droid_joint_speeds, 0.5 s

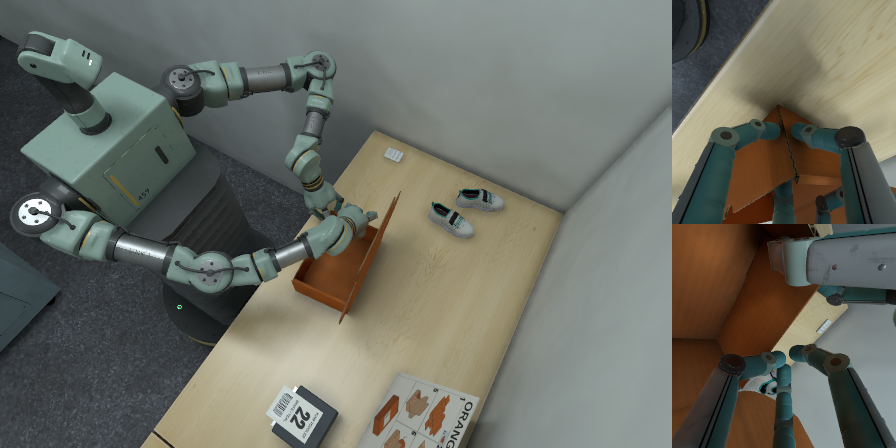R joints 72 -13 -77 46 113 -65 -34, 541 277 106, -4 70 -72, -15 70 69, 9, tips 0 -6 142, 13 8 147, -13 8 147. L joints 70 58 -92 128 75 -86 -3, 452 245 48, 38 -6 -92, 23 97 3, 11, tips 0 17 142, 13 -6 141, -8 -5 140. Torso joints 366. Base. Camera 803 -212 1111, -28 38 -88, 85 53 -4

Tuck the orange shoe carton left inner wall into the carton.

[-0.02, -0.01, 0.01, -0.04, 0.00, 0.00, -0.04, 0.78, 0.000, -0.022, 0.003, 0.000, 0.000, 0.000, 0.000, 0.000, 0.000, 0.00, 0.00, 0.00, -0.01, 0.00, 0.01, -0.01, 1.00, 0.000, -0.011, -0.005, -0.010, 0.008, -0.005, 0.005, 0.000, 0.001, 0.000, 0.000, 0.000, 0.000]
